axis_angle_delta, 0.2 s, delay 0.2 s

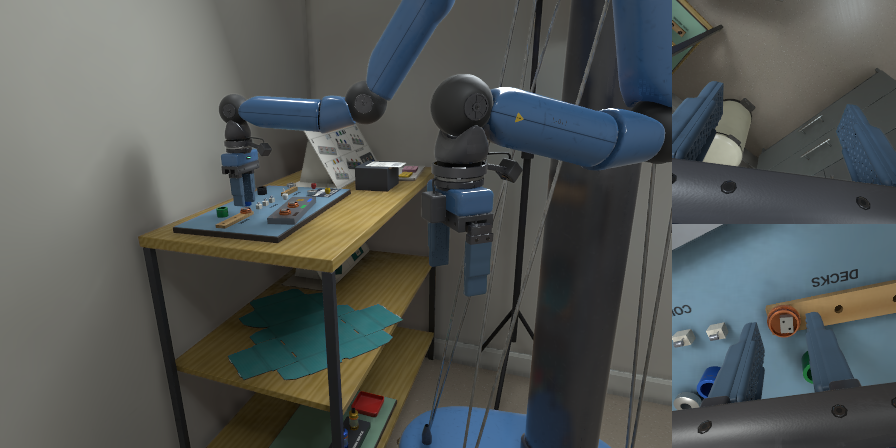R 548 -416 919, 0 0 -100, 61 79 0, 36. L 288 215 939, 0 0 -100, 0 100 0, 94. Base. Camera 578 749 1200, -21 -93 -30, -97 24 -5

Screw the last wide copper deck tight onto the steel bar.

right position: 0.0 0.0 -1.9; rotation: -0.99 0.10 -0.03 0.5
base: 0.0 0.0 0.0
